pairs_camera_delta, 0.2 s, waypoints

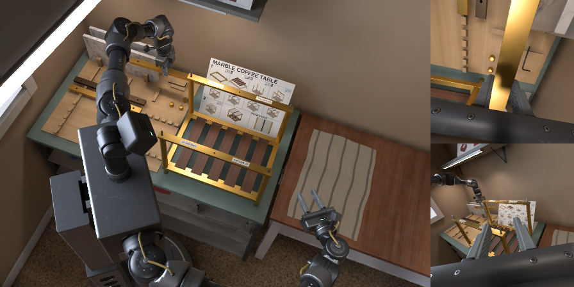R 309 174 1441, -29 -77 57, 96 -22 19, 40. L -228 -348 2049, 2 56 83, 38 -77 51, 30. Base. Camera 1849, 5 -49 -87

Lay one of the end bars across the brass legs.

R: position x=+0 y=+1 z=-1 | L: position x=+48 y=-12 z=-32 rotation rx=+1.6 ry=+4.0 rz=-0.4 grip=-30 | base forward=+0 left=+0 turn_left=+0.0
